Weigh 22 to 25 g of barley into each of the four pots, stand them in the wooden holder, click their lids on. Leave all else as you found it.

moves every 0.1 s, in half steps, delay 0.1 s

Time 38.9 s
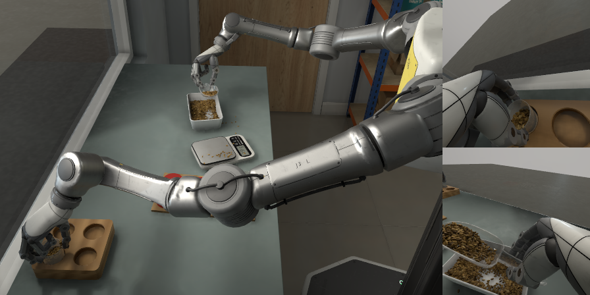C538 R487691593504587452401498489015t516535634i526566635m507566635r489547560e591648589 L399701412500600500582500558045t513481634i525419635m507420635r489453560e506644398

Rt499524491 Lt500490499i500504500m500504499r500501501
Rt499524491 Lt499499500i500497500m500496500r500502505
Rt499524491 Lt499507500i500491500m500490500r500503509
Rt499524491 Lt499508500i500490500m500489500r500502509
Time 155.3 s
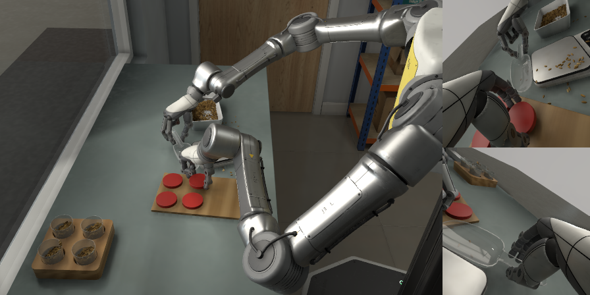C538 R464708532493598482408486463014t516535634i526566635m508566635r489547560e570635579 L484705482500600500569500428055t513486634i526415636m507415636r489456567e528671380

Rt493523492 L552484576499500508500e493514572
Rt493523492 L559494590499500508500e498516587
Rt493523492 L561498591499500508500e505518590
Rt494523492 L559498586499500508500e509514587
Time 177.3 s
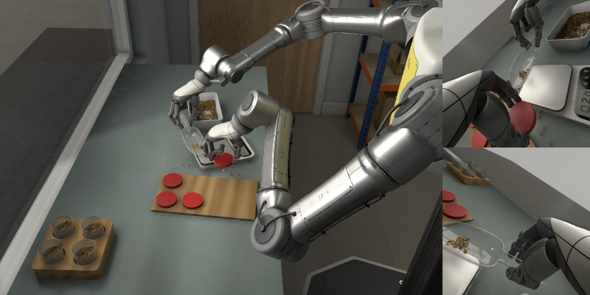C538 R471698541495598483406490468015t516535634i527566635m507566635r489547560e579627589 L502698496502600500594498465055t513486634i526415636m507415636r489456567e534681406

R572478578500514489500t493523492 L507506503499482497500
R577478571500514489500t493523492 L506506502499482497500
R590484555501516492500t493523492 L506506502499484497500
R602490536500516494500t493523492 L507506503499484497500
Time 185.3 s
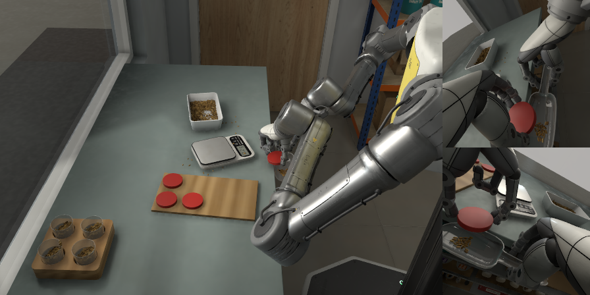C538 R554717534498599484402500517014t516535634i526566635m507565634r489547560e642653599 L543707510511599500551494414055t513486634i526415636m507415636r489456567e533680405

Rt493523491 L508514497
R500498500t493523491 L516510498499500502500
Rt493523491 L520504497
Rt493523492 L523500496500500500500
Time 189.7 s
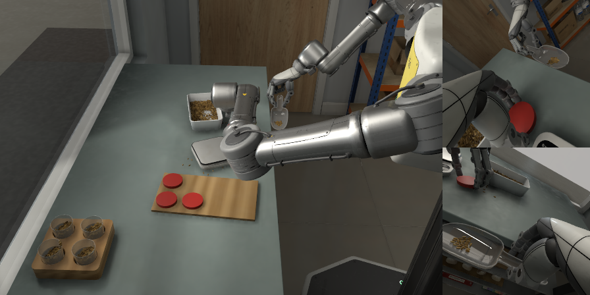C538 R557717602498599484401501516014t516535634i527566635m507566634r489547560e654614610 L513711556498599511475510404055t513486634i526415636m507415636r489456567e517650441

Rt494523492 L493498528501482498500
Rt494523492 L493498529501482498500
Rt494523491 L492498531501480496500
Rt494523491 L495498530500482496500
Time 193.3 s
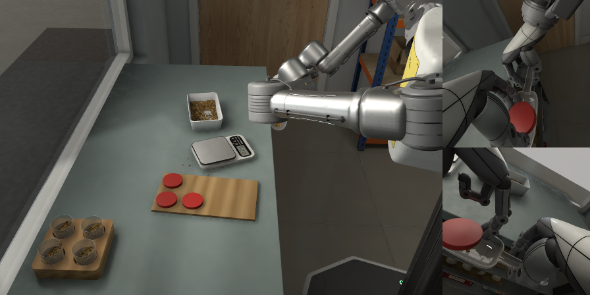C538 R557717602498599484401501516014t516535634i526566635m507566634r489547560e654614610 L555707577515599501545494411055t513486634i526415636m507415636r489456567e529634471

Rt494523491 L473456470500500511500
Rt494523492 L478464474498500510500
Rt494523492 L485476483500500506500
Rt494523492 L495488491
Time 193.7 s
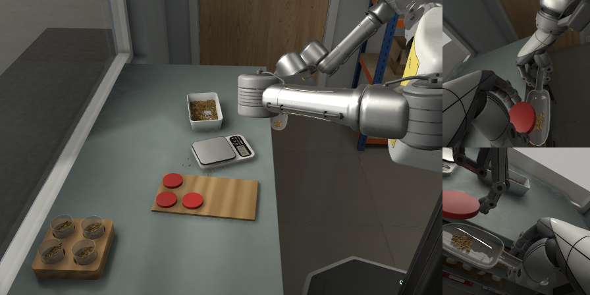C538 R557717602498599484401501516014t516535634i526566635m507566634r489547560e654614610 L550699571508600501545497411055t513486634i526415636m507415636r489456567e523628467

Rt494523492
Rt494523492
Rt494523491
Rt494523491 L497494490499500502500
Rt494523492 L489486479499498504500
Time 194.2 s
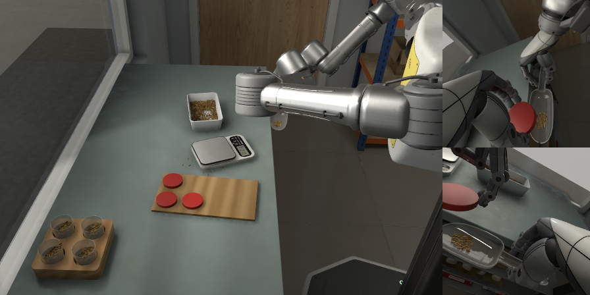C538 R557717602498599484401501516014t516535634i526566635m507566634r489547560e654614610 L549698571507600501545498411055t513486634i526415636m507415636r489456567e522627466

R503488497t494523492 L479476461499496504500
R506474496t494523492 L467464442500494504500
R507454498t494523492 L456458427500494506500e453466445
R503434503t494523492 L449458417497494507500e451460438
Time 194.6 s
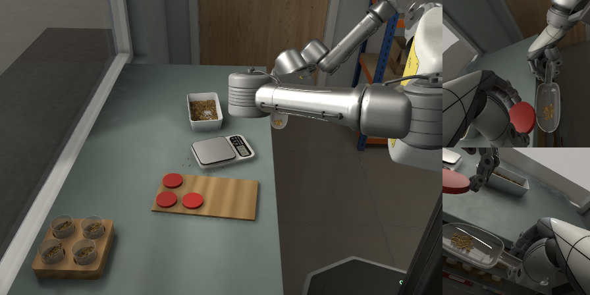C538 R558715602498599484401501516014t516535634i526566635m507566634r489547560e654612610 L544693563504600501548499412055t513486634i526415636m507415636r489456567e516624460

R491418512500496500500t494523491 L443464415498492506500e454468430
R476408518502492501500t494523491 L437476415497492503500e457474423
R450416519502490501500t494523492e461438502 L431486414497494501500e461480418
R425440511504490500500t494523492e439472506 L426494415497494501500e465482415
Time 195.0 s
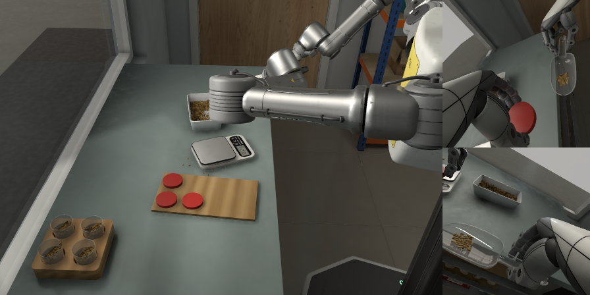C538 R555698605498599485401500514014t516535634i526566635m507566634r489547560e653597610 L532686546500600500553500415055t513486634i526415636m507415636r489456567e506618444

R403462505507490498500t494523492 L425496417498494499500
R395476504509492499500t494523492 L425498417498494499500
R392482502511492500500t494523492 L427498417500494500500
R392482500511492500500t493523491 L429496418500494500500e486480415
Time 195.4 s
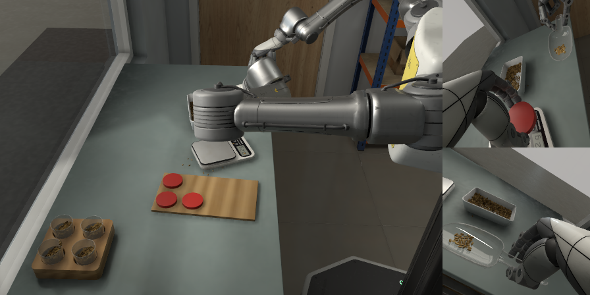C538 R539690608499599487400500507014t516535634i526566635m507566634r489547560e638594611 L518685530500600500556500417055t513486634i526415636m507415636r489456567e499615424

R392482500511492500500t493523491 L427496417498494499500
R392482500510492502500t493523492e396510485 L427496417498494499500
R392482500510492502500t493523492 L427498417500494500500
R392484500510492502500t493523492 L427496417499494502500
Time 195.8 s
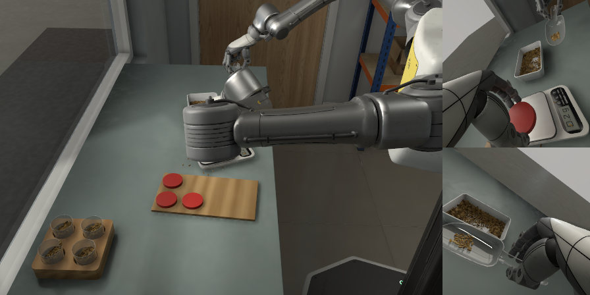C538 R512686609500600495400500500014t516535634i526566635m507566634r489547560e617596609 L499685510500600500560500420055t513486634i526415636m507415636r489456567e497611405

R397484500512492503500t493523492 L427496417500494500500e507482428
R404480499516492502500t493523492 L427496417500494500500e509480433
R423474493523494503500t493523491 L427496417500494500500e510478437
R451472487533498504500t493523491e457494479 L427496417500494500500e515476439
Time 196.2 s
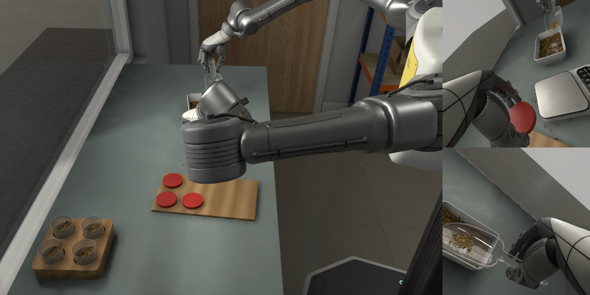C538 R490683610500600503400500493014t516535634i526566635m507566634r489547560e597599603 L483684493500600500563500423055t513486634i526415636m507415636r489456567e499607387

R479470483539500505500t493523492e482492491 L429496418500494500500e515480446
R494470476538498507500t493523492e494500498 L429494418499494502500e514480449
R502480473536498506500t493523492 L429498418499492502500e514482458
R503482471536500506500t493523492 L427496419500492500500
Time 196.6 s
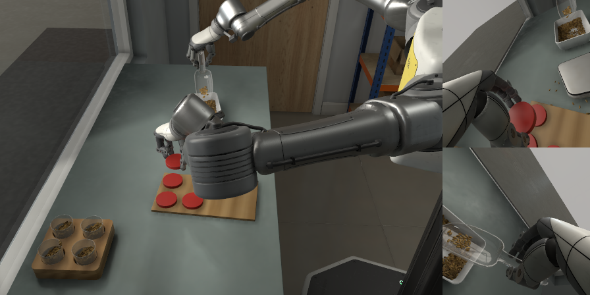C538 R483677608498597525400500491014t516535634i526566635m507566634r489547560e593597601 L469684477500600500566500425055t513486634i526415636m507415636r489456567e503602374

R504484469538500507500t493523492 L427498419500494500500
R507486466539500505500t493523491 L428498420500494500500
R508488464537500504500t493523491 L428496420500494500500
R508490462537500504500t493523492m500491497 L427496417499494502500
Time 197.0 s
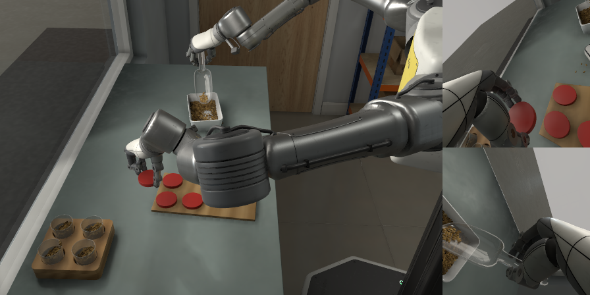C538 R483672602493584554400498491014t516535634i526566635m507566634r489547560e592599601 L451684458500600500570500429055t513486634i526415636m507415636r489456567e506598366

R507494466533500504500t493523492 L428500422501494503500e503480499
R505496472526500504500t493523492 L425506423504494501500e496488509
R503498482516500502500t493523491 L427514430507496503500e495498513
R504500491t493523492m499491496 L431522436511498504500e490510520
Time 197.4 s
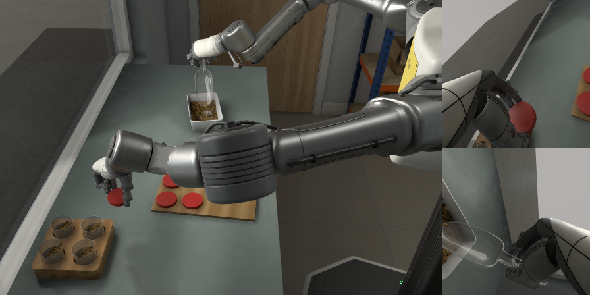C538 R484670596491568572401497490014t516535634i526566635m507566635r489547560e588602599 L434685440500600501573501432055t513486634i526415636m507415636r489456567e507594364

R504500500503500499500t493523492 L441522449511500504500e487524523
R504498501t493523492 L460516465507500503500
Rt493523491 L480508481
Rt493523491 L495502491
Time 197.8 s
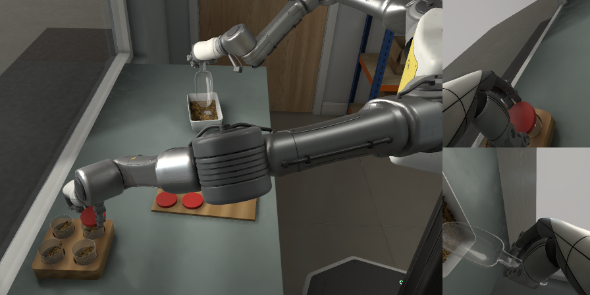C538 R484670595491566575401498490014t516535634i526566635m507566635r489547560e587602598 L421689430498600510573508432055t513486634i526415636m507415636r489456567e506598366

Rt493523491 L503498499499500502500
Rt493522492
Rt493522492
Rt493522492
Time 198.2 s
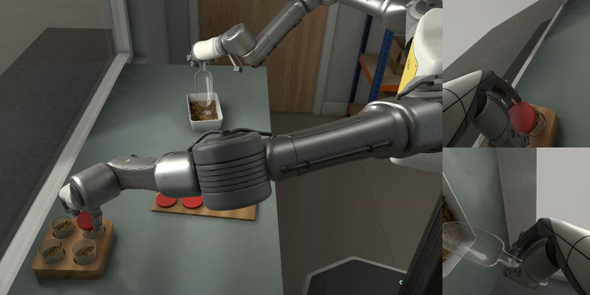C538 R484670595491566575401498490014t516535634i526566635m507566635r489547560e587602598 L420690428497600509573508432055t513486634i526415636m507415636r489456567e506599366

Rt493522492
R504500501t493522492 L505498504
Rt493522492
Rt493522492 L506496502
Rt493522492
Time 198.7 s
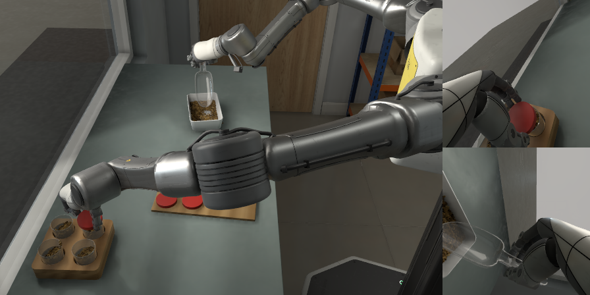C538 R484670595491566575401498490014t516535634i526566635m507566635r489547560e587602598 L420690429497600509573508432055t513486634i526415636m507415636r489456567e506599367

Rt493522492
R504498501t493522492 L504498501
R503496510494500500500t493522492 L502508501503500499500
R501496520486500499500t493522492 L502518501503500497500
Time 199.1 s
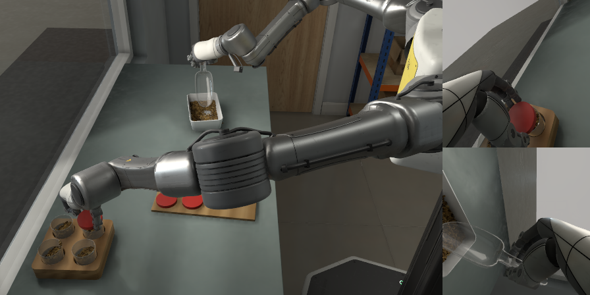C538 R484670595491566574401498490014t516535634i526566635m507566635r489547560e587602598 L420690429497600510573509432055t513486634i526415636m507415636r489456567e506599367

R498494532475502497500t493522492 L503518499501500496500
R497496540467500496500t493522492e518480509 L504512501
R498496542465500497500t493522492 L503506503
R501500541462500498500t493522492 L503504503
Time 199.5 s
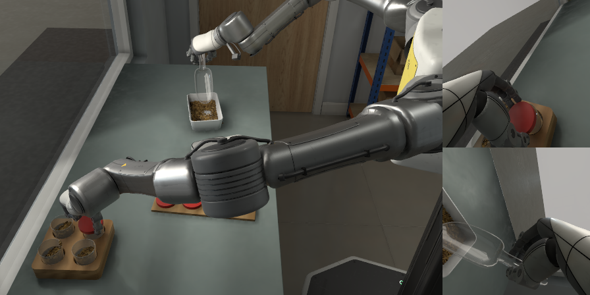C538 R483670602493580560400499491014t516535634i526566635m507566635r489547560e591599600 L420694429499599511573508432055t513486634i526415636m507415636r489456567e505603367

R507504537462500498500t493522492 L504502506
R513508533465502497500t493522492 L503498508
R530514527464504499500t493522492 L503496510
R549520517466506499500t493522492 L503498510
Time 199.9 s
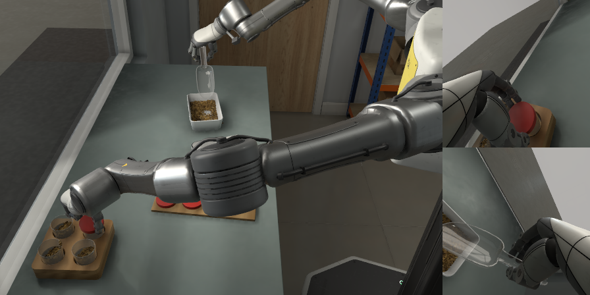C538 R485673609496593536400499492014t516535634i526566635m507566635r489547560e595596602 L420695430499599511573508432055t513486634i526415636m507415636r489456567e505604368

R574528510468508498500t493522492 L503496508
R592534500468510498500t493522492e560498522 L504492506
R601538495468512498500t493522492e569498521 L505486504
R602540493470512499500t493522492e568506518 L501484503
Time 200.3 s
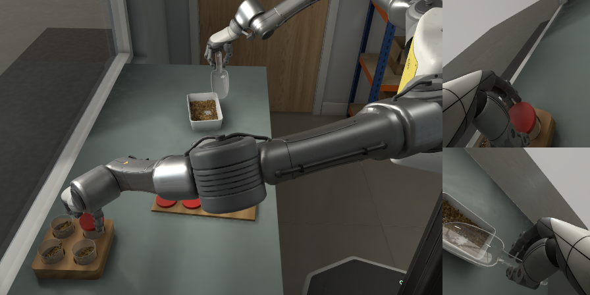C538 R501679609498599513400498499014t516535634i526566635m507566635r489547560e608595607 L420694432499599511573508432055t513486634i526415636m507415636r489456567e504604369

R599544490470510499500t493522492e565510515 L491486501
R593550487473510498500t493522492e560510511 L479490498
R568568490479508498500t493522492e532524506 L461492495500498500500
R540584492488504497500t493522492e503546503 L445494493501496498500
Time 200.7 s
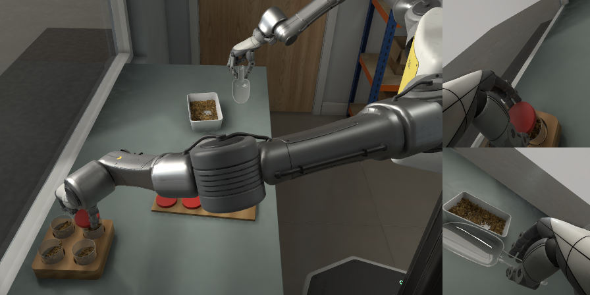C538 R521690607499600493400499507014t516535634i526566635m507566635r489547560e624597610 L416692432499599511573508432055t513486634i526415636m507415636r489456567e504605370

R517578496t493522492 L436498492499494497500
R505560498498500499500t493522492 L438506493500492496500
R503540497t493522492 L451504494499492497500
R503526497t493522492 L472506493499492497500
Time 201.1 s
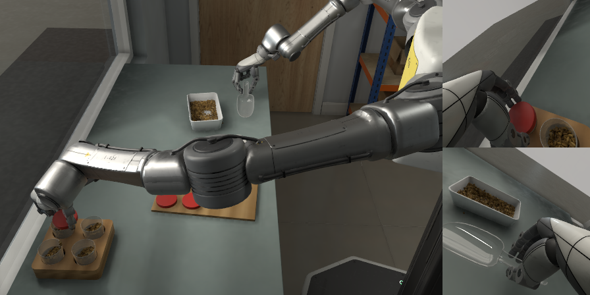C538 R524705606500599489400501508014t516535634i526566635m507566635r489547560e624606611 L402692431502599511576506436055t513486634i526415636m507415636r489456567e500614383

R503514497t493522492 L491504496
Rt494518494i498490497m500492497 L501506498
Rt498507498i499496499m500497499 L504506500
Rt500499500i500501500m499500500 L504504500
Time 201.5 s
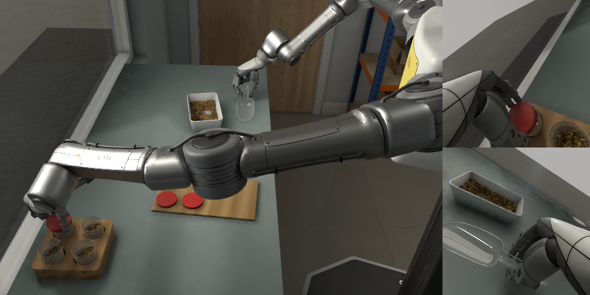C538 R524708606499599489400500508015t516535634i526566635m507566635r489547560e624610611 L399694430503599511578505438055t513486634i526415636m507415636r489456567e499619394

Rm500501500 L507500505
Ri500501500m500501500 L508498507
Rt500500499i500501500m500501500 L510496508
Rt500498500i500503500m500503500 L509496510
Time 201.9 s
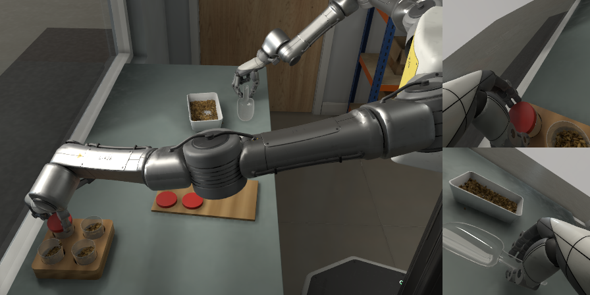C538 R524708606499599489400500508019t516533634i526568635m507568635r489547560e624610611 L400695431503599511578505438055t513486634i526415636m507415636r489456567e499620394

Rt499494500i500506500m500507500r500499503 L506494507
R503498499t498491500i500509500m500509500r500498506 L507492505
Rt499492500m500508500r500497507 L507488503
Rm500504500r500498507 L507484498
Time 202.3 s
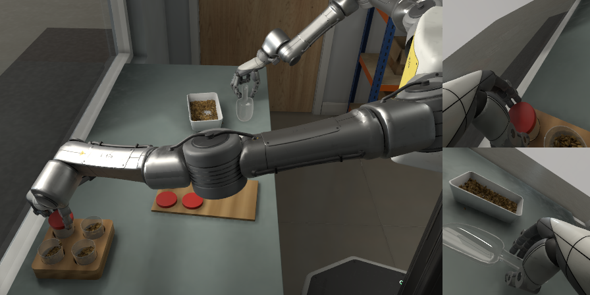C538 R524708606499599489400500508034t515526634i526576635m507576635r489545565e624610611 L400694433503599511578505438055t513486634i526415636m507415636r489456567e499619394

L507484488
L505488472
R501486496r500500501 L504492452
R501472496 L503492432
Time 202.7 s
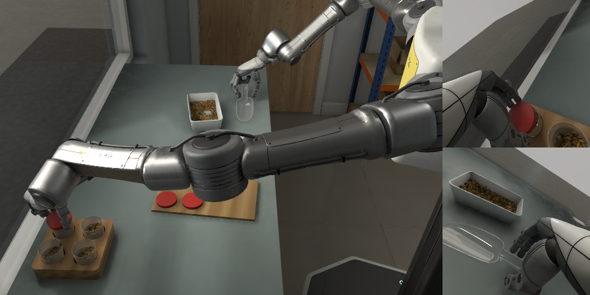C538 R524708606499599489400500508039t514523634i526578635m507578635r489543570e624610611 L400692429502599511578505438055t513486634i526415636m507415636r489456567e499617390

R501450496 L502496423501500503500
R504430495t500498500i500502500m500502500 L503504426500500504500e507510483
R513420479t499495500i500506500m500505500r500500501 L506506442500500504500e504506489
R521418463t499492500i500509500m500508500 L505502461500500504500
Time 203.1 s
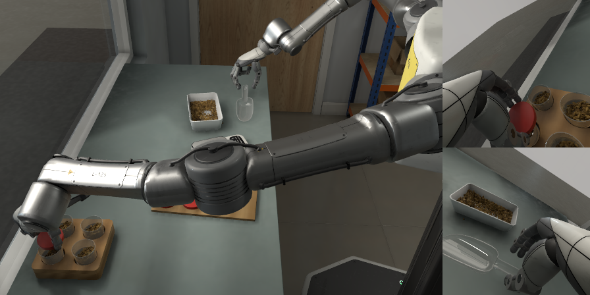C538 R525696605499599489400500508041t514522634i526579635m507580635r489543571e626603611 L399693414500599511578507438055t513486634i526415636m507415636r489456567e501618384

R525420452t498490500i500510500m500510500 L504502478
R530426445t498489500i500510500m500511500 L507508494
R528432446t498489500i500511500m500511500 L506508502
R525440452t498489500i499511500m500511500e519466495 L504504501
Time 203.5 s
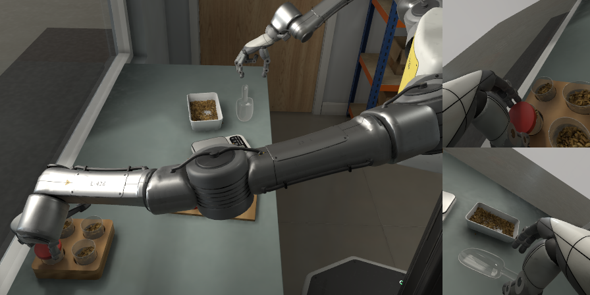C538 R530679595499599490400500509066t512510634i526592635m507592635r489543572e635593611 L399694410499599511578508438055t513486634i526415636m507415636r489456567e501620383

R518454464t498490500i499511500m500511500 L504502506
R512468475t498490500i500510500m500511500 L505498509
R506484485t498490500i500510500m500510500 L504496510
R504494495t499492499i500505500m500508500 L504496510
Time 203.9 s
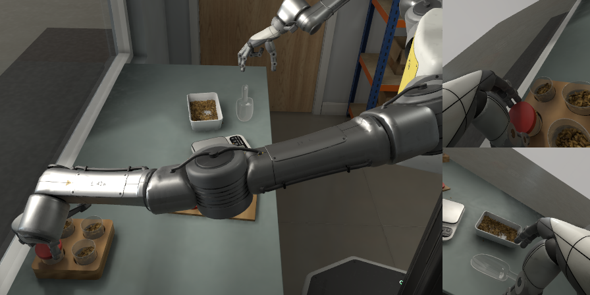C538 R533671588499599489400500508091t510498634i525605636m507605635r489543572e640588610 L399695411499599511578508438055t513486634i526415636m507415636r489456567e501621384

Ri500504499 L504496510
L504492506
L506488502
L506484500
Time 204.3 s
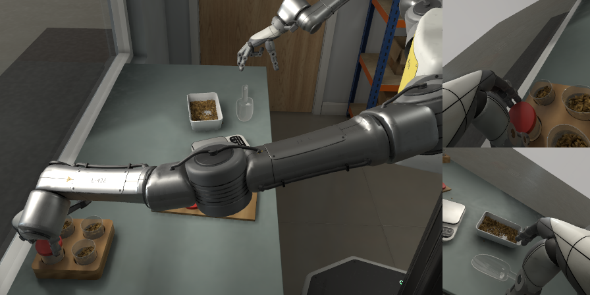C538 R533671588499599489400500508103t509490633i526612635m507613636r489543572e640587610 L399694413499599511578508438055t513486634i526415636m507415636r489456567e501620385

L512482503497500501500
L523484501494500500500
L543484500490500498500
L560484500487500499500e515430439
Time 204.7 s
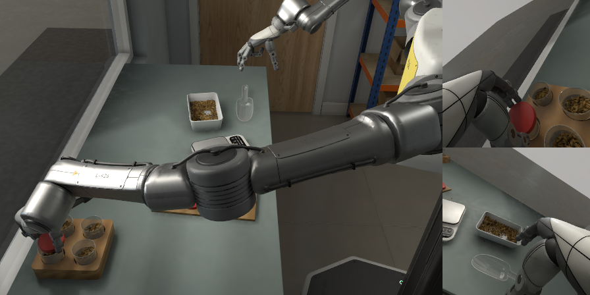C538 R533671588499599489400500508103t509490633i526613634m507613636r489543572e640587610 L401692413499600509578506438055t513486634i526415636m507415636r489456567e502616378

L572494498489500500500
L572504498494500498500
L558510499
L539508500
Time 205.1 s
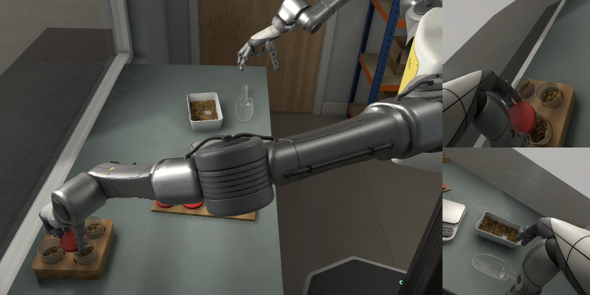C538 R534671588499599489400500508103t509490633i526613634m507613636r489543572e640587610 L414691413499600501578501438055t513486634i526415636m507415636r489456567e506601365

L522506500
hold
hold
hold
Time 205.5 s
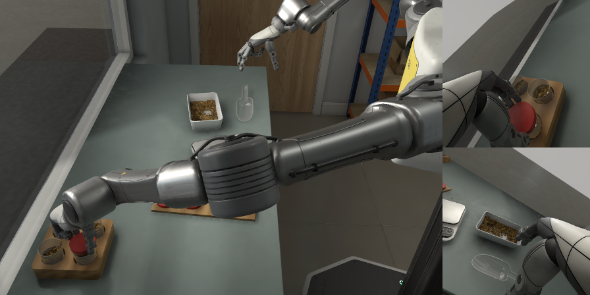C538 R533671588500599489400500508103t509490633i526613634m507613636r489543572e640587610 L419693413500600501578501438055t513486634i526415636m507415636r489456567e508599362

hold
hold
L500496500
hold
L503498499
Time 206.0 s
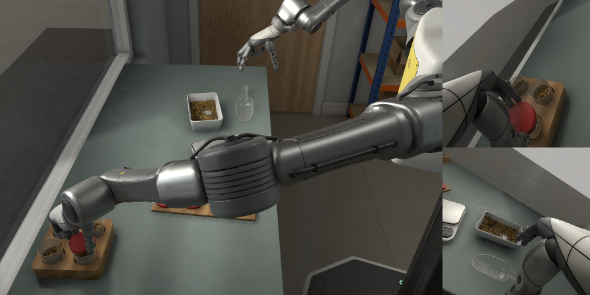C538 R533671588499599489400500508103t509490633i526613634m507613636r489543572e640587610 L419692413500600501578501438055t513486634i526415636m507415636r489456567e508599362

hold
hold
L504508500497500501500
L504518500
L504520500
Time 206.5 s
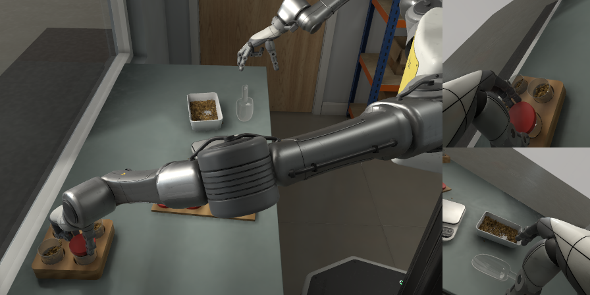C538 R533671588499599489400500508103t509490633i526613634m507613636r489543572e640587610 L419693412500600500578500438055t513486634i526415636m507415636r489456567e508599363

L503518499
L503510499
L503502499
hold
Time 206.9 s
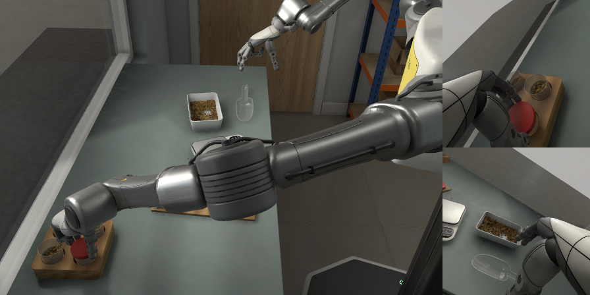C538 R533671588499599489400500508103t509490633i526613634m507613636r489543572e640587610 L419697412500600500578500437055t513486634i526415636m507415636r489456567e507602364

hold
Lt500493499i499504499m500503499
L503506499t501482498i499510499m500509498
L503510499t502470494i498516497m500514496r500500498
L504512500t503463491i498519496m500517495r500500497
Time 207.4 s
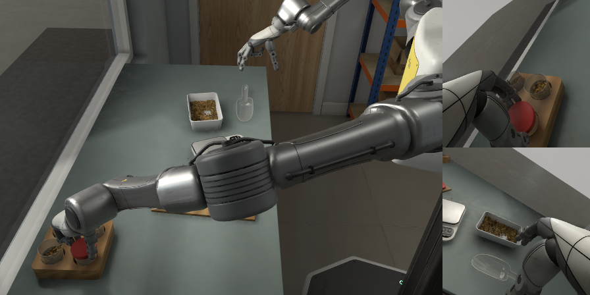C538 R534671588499599489400500508103t509490633i526613634m507613636r489543572e640587610 L419698412500600500578500437052t513485634i526416635m507416635r489456567e507602364

L504514500t503463491
L503516499498500499500t503463491i498519497m500517496r500499497
L504516500t503463491r500499497
Lt503463490r500499497
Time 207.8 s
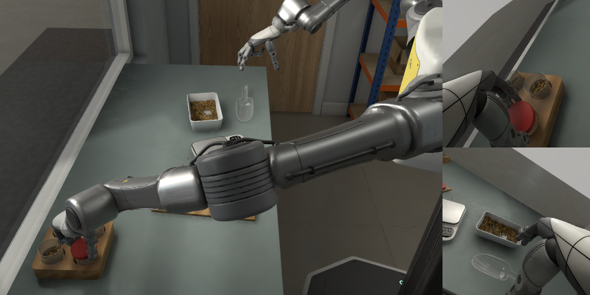C538 R534671588499599489400500508103t509490633i526613634m507613636r489543572e640587610 L419698412499600499578500438051t513485634i526417635m507417634r489455563e507603364

Lt503462490
R499498497 Lt503463491r500499499
Lt503463491
L501500498500500500500t502471494i498514498m500513497
L503498499t501490499i499505499m500504499
L504500501t500500499i500501500m500501500r500501500
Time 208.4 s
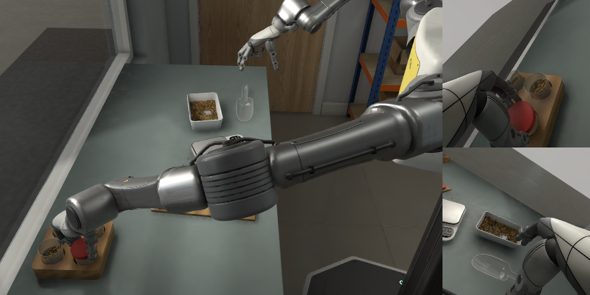C538 R534671588499599489400500508103t509490633i526613634m507613636r489543572e640587610 L419698412499600499578500438051t513485634i526417635m507417635r489454561e507603364

L506500502501502498500t500501500i500499500m500499500
hold
L504500500500500500500t500499500i500499500m500499500
L504498500t500501500i500497500m500497500
